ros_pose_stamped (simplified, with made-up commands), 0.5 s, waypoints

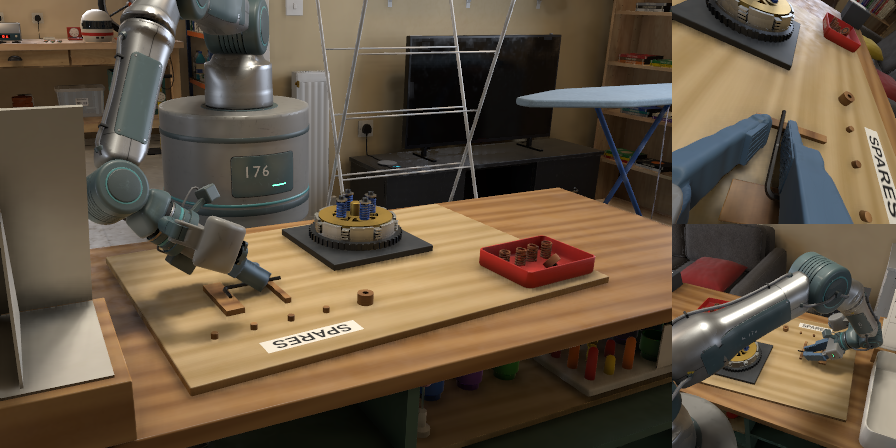R 596 -201 31, 10 78 -61, 99 -2 14, 16. Base. Camera 1462 -563 431, -82 47 -32, 49 87 1
pose: {position: {x: 0.5959, y: -0.2015, z: 0.0312}, orientation: {x: -0.620, y: -0.650, z: -0.355, w: 0.261}}
gripper: {position: 0.0160}
base: {forward: 0.0000, left: 0.0000, turn_left: 0.000}

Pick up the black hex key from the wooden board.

pose: {position: {x: 0.5945, y: -0.2009, z: 0.0278}, orientation: {x: -0.622, y: -0.649, z: -0.351, w: 0.264}}
gripper: {position: 0.0000}
base: {forward: 0.0000, left: 0.0001, turn_left: 0.000}
